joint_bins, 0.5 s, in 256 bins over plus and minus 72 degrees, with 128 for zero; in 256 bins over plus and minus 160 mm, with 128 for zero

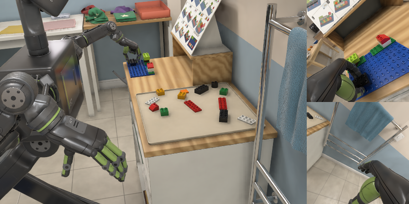R joints 117 115 -69 129 -79 97 -164, 240 -439 243, 0 0 -100, 100 0 0, 96, tips 15 -12 123, 21 106 124, 4 106 125, -13 107 122, -28 104 102. L joints 132 113 -114 58 94 -67 -44, 239 767 28, 1 0 -100, -98 -20 -1, 26, tips 13 -24 124, 23 -65 125, 6 -66 124, -10 -43 56, -22 -42 51. Torso joints 304. Base. Camera 391 -976 679, -3 88 -47, 100 0 -6

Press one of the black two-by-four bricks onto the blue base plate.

128 128 128 128 128 128 128 255 128 128 128 128 128 128 128 128 128 128 128 128 128 128 128 121 127 143 137 124 120 137 130 129 146 130 129 113 129 129 115 130 128 129 133 127 128 130 128 128 128 128
